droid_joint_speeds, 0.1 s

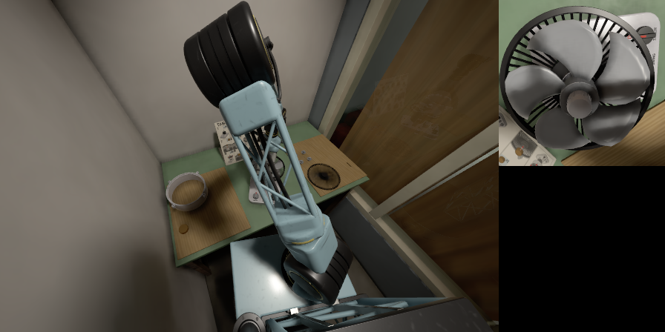R joints -40 34 -51 121 39 45 168, 593 -9 1001, -3 1 -100, -91 41 3, 152, tips 0 -118 157, 30 119 160, 0 118 161, -30 118 160. Torso joints 555. Base. Camera 15 191 1700, 61 -10 -78, -16 -99 0

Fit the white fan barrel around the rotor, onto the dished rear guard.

[-0.13, 0.00, -0.02, 0.00, -0.01, 0.00, -0.18, 0.00, 0.000, 0.035, 0.033, 0.000, -0.031, 0.016, 0.000, -0.037, 0.014, 0.000, -0.031, 0.016, -0.005, 0.000, 0.000, 0.00]
